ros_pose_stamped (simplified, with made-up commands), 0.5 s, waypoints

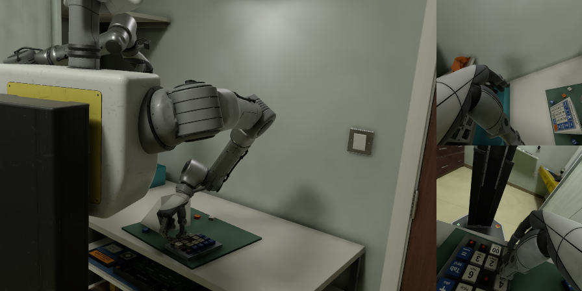R 470 -39 44, -11 -18 -98, -85 53 0, 4, tips 17 37 123, 18 66 124, 7 48 70, -11 45 62. L 591 160 493, 0 0 -100, -100 0 0, 104, tips 9 10 133, 25 -112 135, 6 -113 135, -11 -113 131. Base. Camera -667 -537 621, 93 30 -20, 32 -94 7
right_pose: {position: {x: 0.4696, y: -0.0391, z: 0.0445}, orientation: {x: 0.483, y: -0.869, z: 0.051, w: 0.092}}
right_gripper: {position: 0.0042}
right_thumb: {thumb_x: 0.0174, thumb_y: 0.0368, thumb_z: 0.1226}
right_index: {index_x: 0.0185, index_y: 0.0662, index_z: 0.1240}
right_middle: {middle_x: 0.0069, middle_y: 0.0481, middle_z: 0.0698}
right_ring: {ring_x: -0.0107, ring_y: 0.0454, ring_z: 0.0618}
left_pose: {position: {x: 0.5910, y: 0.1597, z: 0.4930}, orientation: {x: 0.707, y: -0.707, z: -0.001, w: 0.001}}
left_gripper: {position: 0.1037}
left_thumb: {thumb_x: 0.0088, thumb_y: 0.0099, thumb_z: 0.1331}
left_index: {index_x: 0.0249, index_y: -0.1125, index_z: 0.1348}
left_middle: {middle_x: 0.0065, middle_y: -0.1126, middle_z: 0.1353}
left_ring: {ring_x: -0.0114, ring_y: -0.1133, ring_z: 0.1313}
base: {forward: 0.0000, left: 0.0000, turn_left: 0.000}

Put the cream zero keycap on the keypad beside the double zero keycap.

right_pose: {position: {x: 0.4696, y: -0.0388, z: 0.0412}, orientation: {x: 0.484, y: -0.869, z: 0.051, w: 0.091}}
right_gripper: {position: 0.0057}
right_thumb: {thumb_x: 0.0173, thumb_y: 0.0357, thumb_z: 0.1226}
right_index: {index_x: 0.0186, index_y: 0.0672, index_z: 0.1240}
right_middle: {middle_x: 0.0069, middle_y: 0.0481, middle_z: 0.0697}
right_ring: {ring_x: -0.0107, ring_y: 0.0454, ring_z: 0.0617}
left_pose: {position: {x: 0.5907, y: 0.1600, z: 0.4930}, orientation: {x: 0.707, y: -0.707, z: -0.001, w: 0.001}}
